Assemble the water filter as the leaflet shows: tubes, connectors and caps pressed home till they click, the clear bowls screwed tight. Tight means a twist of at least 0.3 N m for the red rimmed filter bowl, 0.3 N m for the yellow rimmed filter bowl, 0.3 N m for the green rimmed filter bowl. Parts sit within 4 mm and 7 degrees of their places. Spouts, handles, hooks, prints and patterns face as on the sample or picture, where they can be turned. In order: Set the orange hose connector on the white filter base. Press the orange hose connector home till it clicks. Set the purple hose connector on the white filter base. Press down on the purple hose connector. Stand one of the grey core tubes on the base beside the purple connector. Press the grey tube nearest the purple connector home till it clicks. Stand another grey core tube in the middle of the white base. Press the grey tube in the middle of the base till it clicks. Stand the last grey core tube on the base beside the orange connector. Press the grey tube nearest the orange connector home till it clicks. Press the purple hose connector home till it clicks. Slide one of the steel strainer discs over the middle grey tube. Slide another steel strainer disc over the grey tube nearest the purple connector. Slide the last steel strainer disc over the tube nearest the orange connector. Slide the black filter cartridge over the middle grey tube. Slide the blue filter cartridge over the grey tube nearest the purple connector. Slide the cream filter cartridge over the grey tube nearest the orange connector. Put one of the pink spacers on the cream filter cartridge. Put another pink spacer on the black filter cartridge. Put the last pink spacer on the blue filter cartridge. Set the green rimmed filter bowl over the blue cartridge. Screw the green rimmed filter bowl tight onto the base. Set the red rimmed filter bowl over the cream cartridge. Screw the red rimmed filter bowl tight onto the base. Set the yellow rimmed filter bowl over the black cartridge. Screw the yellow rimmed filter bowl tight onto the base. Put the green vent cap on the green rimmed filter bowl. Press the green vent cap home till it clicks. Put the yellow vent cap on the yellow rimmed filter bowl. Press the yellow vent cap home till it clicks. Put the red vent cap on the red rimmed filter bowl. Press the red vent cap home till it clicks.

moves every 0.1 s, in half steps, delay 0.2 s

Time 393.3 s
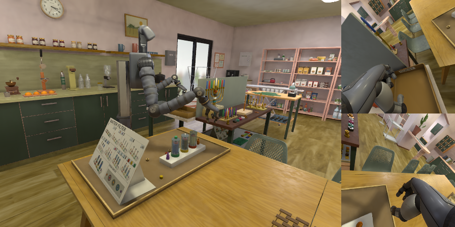C515 R572592543501600500600499500016t515525624i516568625m506543574r490540566l479539560e476577543 L536585728500600500408500539028t516483607i516423608m506456574r490460566l479461559e446575736

R465510468500518500500
R454514455500524500500i499500500
R440518441500532500500
R433520433500536500500
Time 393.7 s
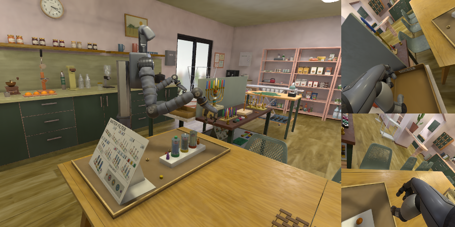C515 R568593539501600500600499493016t515525624i516569625m506543574r490540566l479539560e472578544 L536585728500600500408500539028t516483607i516423608m506456574r490460566l479461559e446574736

R430520430498536501500
R429520428498536501500
R430522430501538502500
R429522428501538502500
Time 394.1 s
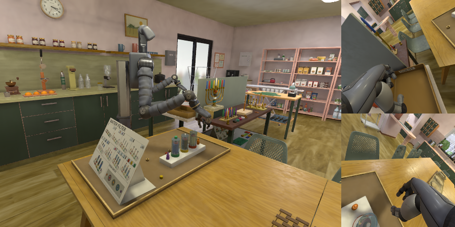C515 R555597525501600500595499469016t515525624i515569625m506543574r490540566l479539560e460580545 L536585728500600500408500539028t516483607i516423608m506456574r490460566l479461559e446575736

R431522427498538501500
R432520429498536501500
R430520430500536500500
R429522428500538500500
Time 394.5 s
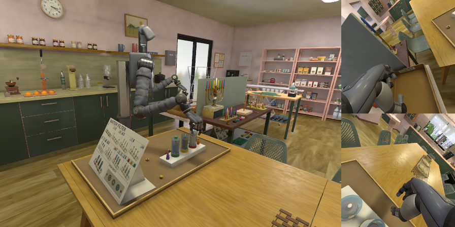C515 R540601509501600500583500444016t515525624i515569625m506543574r490540566l479539560e449581549 L536585728500600500408500539028t516483607i516423608m506456574r490460566l479461559e446575736

R430522430498538501500
R430522430499538503500
R430520430501538502500
R429522428500538500500
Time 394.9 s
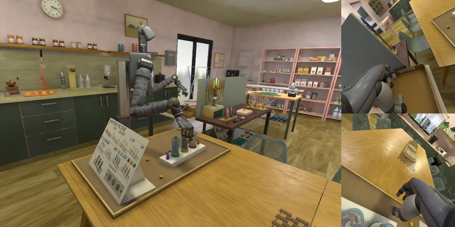C515 R525606494501600500564500423016t515525624i515569625m506543574r490540566l479539560e443582552 L536585728500600500408500539028t516483607i516423608m506456574r490460566l479461559e446575736

R429522428498536501500
R430522430498536501500
R433524433498536501500
R439530437500534500500
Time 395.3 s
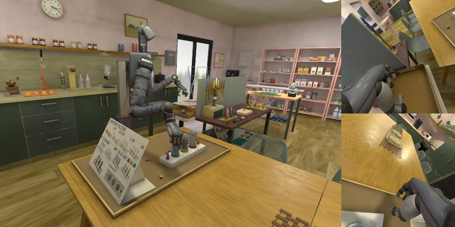C515 R512610480501600500544500410016t515525624i515569625m506543574r490540566l479539560e441582553 L536585728500600500408500539028t516483607i516423608m506456574r490460566l479461559e446575736

R449542446500528500500
R456554456499522503500
R469562469499516503500
R480562480498512501500
